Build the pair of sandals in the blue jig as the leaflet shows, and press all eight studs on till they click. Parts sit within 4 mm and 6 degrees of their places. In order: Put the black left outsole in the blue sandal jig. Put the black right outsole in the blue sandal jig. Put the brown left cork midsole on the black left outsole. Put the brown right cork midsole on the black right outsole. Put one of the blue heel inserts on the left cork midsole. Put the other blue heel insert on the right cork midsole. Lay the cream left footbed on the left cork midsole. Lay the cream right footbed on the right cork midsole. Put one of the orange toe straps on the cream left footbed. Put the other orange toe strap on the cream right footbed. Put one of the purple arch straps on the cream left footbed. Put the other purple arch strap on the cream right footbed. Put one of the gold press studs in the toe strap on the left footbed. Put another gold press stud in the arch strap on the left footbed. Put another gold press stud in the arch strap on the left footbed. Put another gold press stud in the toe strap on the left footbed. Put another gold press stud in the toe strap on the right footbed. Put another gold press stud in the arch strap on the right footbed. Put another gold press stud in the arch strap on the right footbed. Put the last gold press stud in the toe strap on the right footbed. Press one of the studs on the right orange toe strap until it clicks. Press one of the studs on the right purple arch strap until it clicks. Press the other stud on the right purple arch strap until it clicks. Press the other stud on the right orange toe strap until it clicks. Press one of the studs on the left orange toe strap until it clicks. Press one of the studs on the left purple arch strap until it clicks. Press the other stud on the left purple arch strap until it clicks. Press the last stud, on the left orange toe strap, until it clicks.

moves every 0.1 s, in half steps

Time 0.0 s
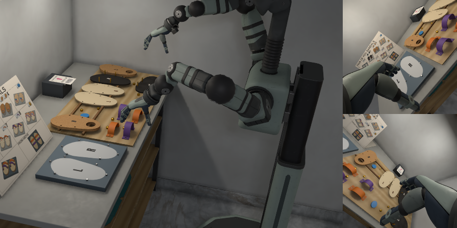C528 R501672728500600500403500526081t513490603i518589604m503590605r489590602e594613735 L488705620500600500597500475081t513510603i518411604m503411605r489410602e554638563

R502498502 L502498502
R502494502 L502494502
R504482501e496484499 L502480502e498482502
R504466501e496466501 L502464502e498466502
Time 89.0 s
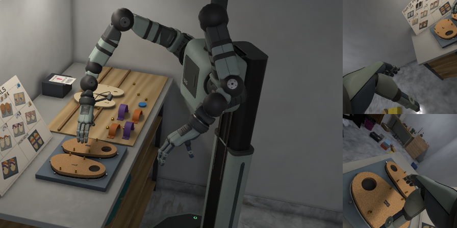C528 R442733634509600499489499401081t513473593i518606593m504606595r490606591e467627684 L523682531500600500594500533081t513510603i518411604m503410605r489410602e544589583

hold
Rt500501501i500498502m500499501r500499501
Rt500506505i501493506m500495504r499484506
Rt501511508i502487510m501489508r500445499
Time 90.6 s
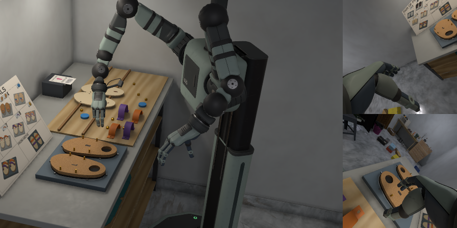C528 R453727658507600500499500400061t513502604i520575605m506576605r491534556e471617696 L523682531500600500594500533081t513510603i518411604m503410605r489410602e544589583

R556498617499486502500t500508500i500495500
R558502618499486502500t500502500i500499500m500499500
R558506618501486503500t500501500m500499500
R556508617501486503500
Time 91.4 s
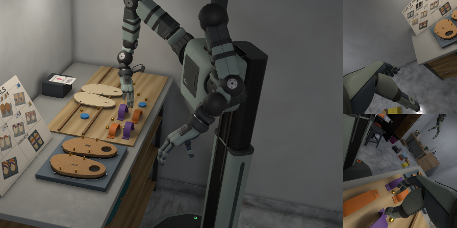C528 R477730708503600500519499402055t513506604i520573605m506573605r491534556e475616722 L523682531500600500594500533081t513510603i518411604m503410605r489410602e543589583

R555522615501486503500
R553524614501486503500
R552530611499486502500
R551538604499488502500
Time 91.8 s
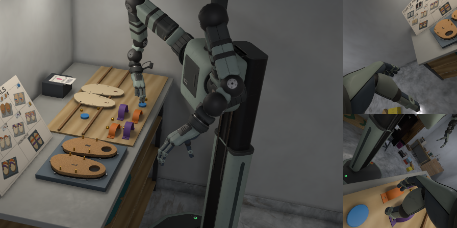C528 R488736733501600499529499404055t513506604i520573605m506573605r491534556e476624735 L523682531500600500594500533081t513510603i518411604m503410605r489410602e543589583

R541542581501490503500
R528540554
R515526527502498501500
hold
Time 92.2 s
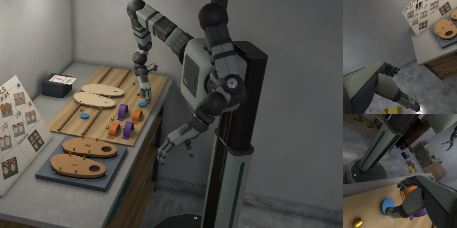C528 R493743743500600500532499405055t513506604i520573605m506573605r491534556e477633744 L523682531500600500594500533081t513510603i518411604m503410605r489410602e543589583

hold
hold
hold
hold
hold
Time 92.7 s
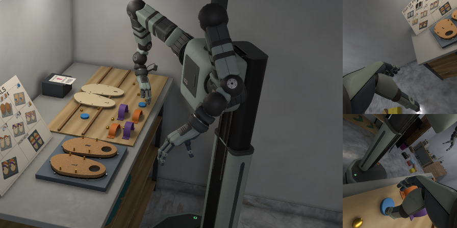C528 R493743743500600500532500405055t513506604i520573605m506573605r491534556e477633743 L523682531500600500594500533081t513510603i518411604m503410605r489410602e543589583

R501498496
hold
hold
R503500499
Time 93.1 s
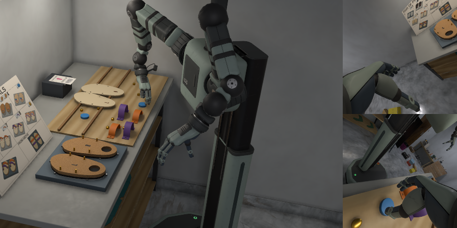C528 R493743743500600500532500405055t513506604i520573605m506573605r491534556e477633743 L523682531500600500594500533081t513510603i518411604m503410605r489410602e543589583

hold
R499500502
R490502503
R485502505
R483502506
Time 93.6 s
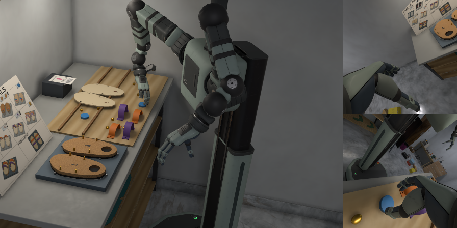C528 R491744743500600500532500405055t513506604i520573605m506573605r491534556e477633744 L523682531500600500594500533081t513510603i518411604m503410605r489410602e543589583

R487510506
R495520502
R502526501
R503526499
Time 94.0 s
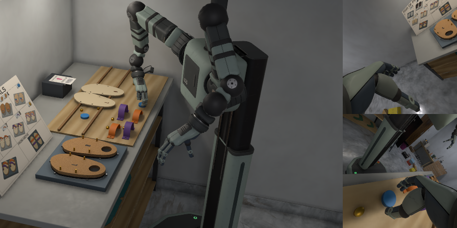C528 R489748744500600500532500405055t513506604i520573605m506573605r491534556e477637745 L523682531500600500594500533081t513510603i518411604m503410605r489410602e543589583

R503520499499500502500
hold
hold
hold
Rt500504500i500496500m500497500
